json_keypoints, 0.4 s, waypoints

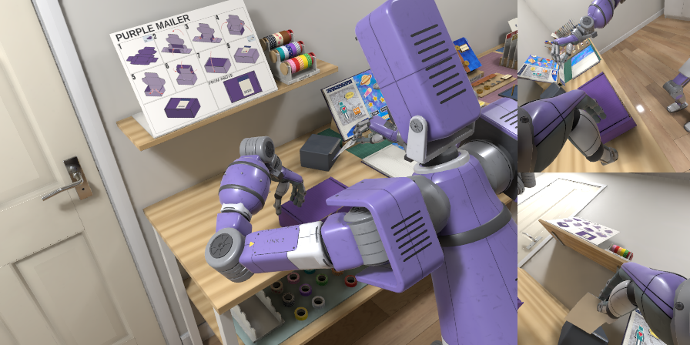R 585 -239 956, 73 34 -59, 53 26 81, 0, tips 15 43 124, 21 53 125, 4 54 125, -12 48 120. L 475 118 933, -4 19 -98, -11 98 19, 58, tips 15 -11 125, 21 -83 125, 4 -84 125, -12 -85 122. Base. Camera -370 639 1736, 73 -38 -56, -53 -84 -12
{"right": {"points": [497.8, -280.1, 1026.7, 579.9, -241.7, 947.5, 590.6, -236.4, 963.6], "thumb": [14.7, 42.9, 123.7], "index": [20.6, 52.9, 125.5], "middle": [4.4, 54.1, 124.8], "ring": [-11.8, 48.0, 120.4]}, "left": {"points": [479.8, 95.9, 1050.3, 471.3, 156.4, 939.9, 479.6, 80.3, 925.1], "thumb": [15.1, -10.7, 124.7], "index": [20.8, -83.3, 125.3], "middle": [4.0, -83.8, 125.5], "ring": [-12.5, -85.0, 121.8]}, "base": [0.0, 0.0, 0.000]}

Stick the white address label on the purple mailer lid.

{"right": {"points": [482.9, -245.3, 1030.3, 567.7, -212.4, 951.3, 578.7, -208.1, 967.4], "thumb": [16.8, 59.2, 117.0], "index": [19.9, 42.8, 121.4], "middle": [4.6, 49.2, 122.7], "ring": [-11.8, 48.2, 120.4]}, "left": {"points": [487.2, 92.0, 1050.4, 474.9, 156.3, 942.2, 485.8, 79.1, 924.6], "thumb": [14.8, -8.9, 124.7], "index": [20.8, -84.2, 125.3], "middle": [4.0, -84.0, 125.5], "ring": [-12.5, -84.5, 121.8]}, "base": [0.0, 0.0, -0.001]}
